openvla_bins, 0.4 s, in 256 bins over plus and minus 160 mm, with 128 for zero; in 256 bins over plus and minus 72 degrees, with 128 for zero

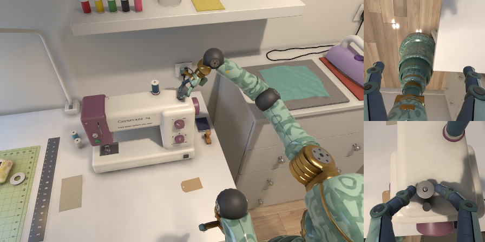R -3 -96 924, -61 61 51, -17 -72 67, 19, tips 0 -14 96, 0 16 97. L 106 296 682, 0 68 73, -19 -72 67, 83, tips 0 50 96, 0 -49 97. Camera 922, 0 -68 -73

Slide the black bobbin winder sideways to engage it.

135 106 106 128 128 128 255 128 101 129 128 155 128 128 128 128 128 128 128 255 128 128 128 128 128 128
